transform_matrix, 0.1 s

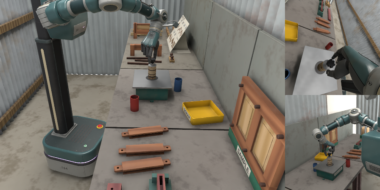R 543 -33 193, 1 0 -100, -17 -98 0, 28, tips 15 18 125, 15 76 126, 6 44 75, -10 40 66, -21 39 60. Base. Camera 826 -1179 634, -24 84 -48, 96 29 1
matrix: 0.985 -0.174 0.005 0.543 -0.174 -0.985 0.002 -0.033 0.005 -0.003 -1.000 0.193; gripper: 0.028; thumb: 0.015 0.018 0.125; index: 0.015 0.076 0.126; middle: 0.006 0.044 0.075; ring: -0.010 0.040 0.066; little: -0.021 0.039 0.060
base: 0.000 0.000 0.000

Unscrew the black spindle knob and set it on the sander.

matrix: 0.985 -0.174 0.006 0.543 -0.174 -0.985 0.002 -0.033 0.005 -0.003 -1.000 0.193; gripper: 0.017; thumb: 0.015 0.024 0.125; index: 0.015 0.070 0.126
